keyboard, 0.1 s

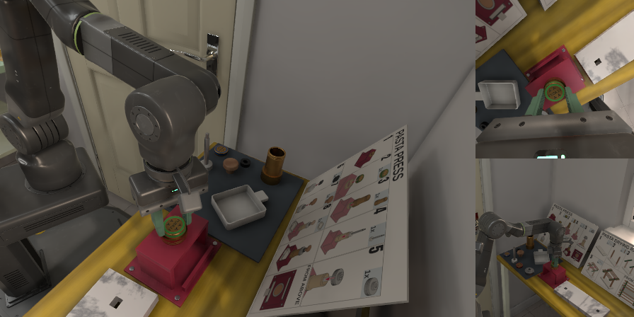R -73 400 295, 0 100 0, -83 0 -55, 40. Base. Camera 515, 7 63 77, 99 -11 0

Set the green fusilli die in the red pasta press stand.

> x39
